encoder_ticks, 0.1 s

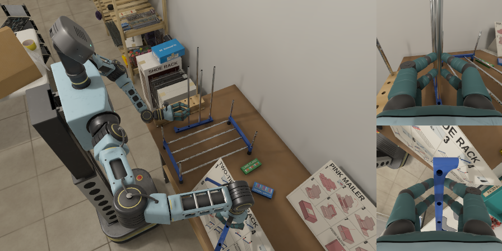R joints 38 102 -44 84 -80 86 -142, 350 -613 328, 0 0 -100, 60 -80 0, 11, tips 18 -14 131, 19 14 131, -19 13 131, -19 -14 130. L joints 35 29 -95 92 114 66 27, 496 23 165, 96 -27 0, -27 -96 0, 4, tips 18 10 131, 19 -10 131, -19 -10 131, -19 10 131. Torso joints 812. Base. Camera 96 -802 1273, 26 53 -81, 89 -45 -1
2482,3213,1553,3002,1141,3031,436,11,18,-14,131,19,14,131,-19,13,131,-19,-14,130,2447,2374,962,3100,3345,2798,2360,4,18,10,131,19,-10,131,-19,-10,131,-19,10,131,812,0,0,2048

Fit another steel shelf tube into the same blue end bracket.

2482,3213,1553,3002,1141,3032,436,0,18,5,122,19,-17,113,-19,-17,113,-19,14,113,2436,2350,958,3045,3324,2795,2393,0,18,-4,125,19,10,121,-19,10,121,-19,-6,123,812,0,0,2048
